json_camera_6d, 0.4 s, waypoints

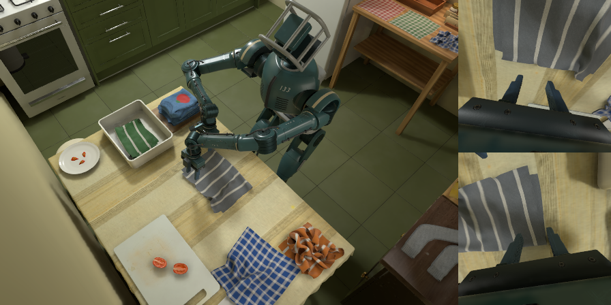R -114 -35 1644, -14 72 68, -72 -55 43, 48. L -167 96 1539, -10 70 71, 70 55 -45, 47. Base. Camera 2180, 1 -58 -82
{"right": {"position": [-0.114, -0.035, 1.644], "rotation": [-0.684, 0.426, -0.592, -0.716, -0.548, 0.433], "gripper": 0.048}, "left": {"position": [-0.167, 0.096, 1.539], "rotation": [0.710, -0.447, 0.544, 0.697, 0.554, -0.454], "gripper": 0.047}, "base": [0.000, 0.000, 0.000]}

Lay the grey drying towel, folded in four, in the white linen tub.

{"right": {"position": [-0.085, -0.046, 1.696], "rotation": [-0.690, 0.388, -0.612, -0.705, -0.551, 0.446], "gripper": 0.045}, "left": {"position": [-0.206, 0.054, 1.625], "rotation": [0.702, -0.406, 0.585, 0.700, 0.543, -0.464], "gripper": 0.047}, "base": [0.000, 0.000, 0.000]}
